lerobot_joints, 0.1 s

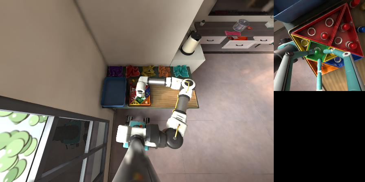R joints 90 26 -104 110 -98 77 -44, 390 5 811, 0 0 -100, 64 -77 0, 34, tips 0 -24 199, 20 12 199, -20 12 199. Torso joints 331. Base. Camera 77 1 1830, 36 4 -93, 11 -99 0
{"j1.pos": 89.6, "j2.pos": 25.5, "j3.pos": -103.9, "j4.pos": 109.8, "j5.pos": -98.4, "j6.pos": 76.7, "j7.pos": -44.1, "grip.pos": 19, "thumb_x.pos": 0.0, "thumb_y.pos": -23.6, "thumb_z.pos": 199.0, "index_x.pos": 20.0, "index_y.pos": 11.6, "index_z.pos": 199.3, "middle_x.pos": -20.1, "middle_y.pos": 11.8, "middle_z.pos": 199.4, "t1.pos": 330.9, "forward.pos": 0.0, "left.pos": 0.0, "turn_left.pos": 0.0}

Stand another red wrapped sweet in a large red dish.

{"j1.pos": 89.8, "j2.pos": 25.3, "j3.pos": -102.8, "j4.pos": 101.6, "j5.pos": -96.0, "j6.pos": 76.8, "j7.pos": -52.3, "grip.pos": 20, "thumb_x.pos": 0.0, "thumb_y.pos": -23.8, "thumb_z.pos": 199.0, "index_x.pos": 20.4, "index_y.pos": 11.8, "index_z.pos": 199.2, "middle_x.pos": -20.5, "middle_y.pos": 11.9, "middle_z.pos": 199.3, "t1.pos": 330.9, "forward.pos": 0.1, "left.pos": -0.2, "turn_left.pos": 0.0}
